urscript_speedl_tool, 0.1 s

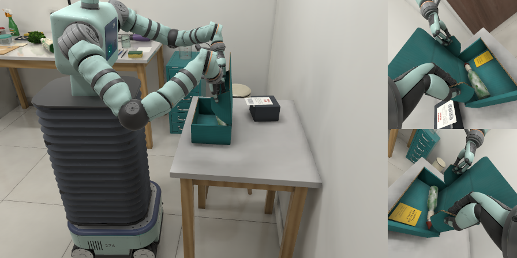R 84 492 1044, 8 100 -1, 48 -3 88, 0, tips 13 31 103, 18 40 104, 4 44 104. L 108 492 1250, 8 100 -1, -26 3 97, 0, tips 13 -30 104, 17 -39 104, 5 -43 105. Base. Camera 1420, -1 51 86, 100 1 0

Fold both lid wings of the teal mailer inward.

speedl(in_tool([0.067, -0.021, 0.036, -0.29, -0.64, -0.02]), a=5) # right
rq_move(255) # right
set_thumb([0.000, 0.000, 0.000]) # right
set_index([0.003, -0.014, -0.011]) # right
set_middle([-0.002, 0.014, 0.006]) # right
speedl(in_tool([0.063, 0.034, 0.028, 0.29, -0.61, -0.02]), a=5) # left
rq_move(255) # left
set_thumb([0.000, 0.000, 0.000]) # left
set_index([0.000, 0.000, 0.000]) # left
set_middle([0.000, 0.000, 0.000]) # left
set_base([0.000, 0.000, 0.00])
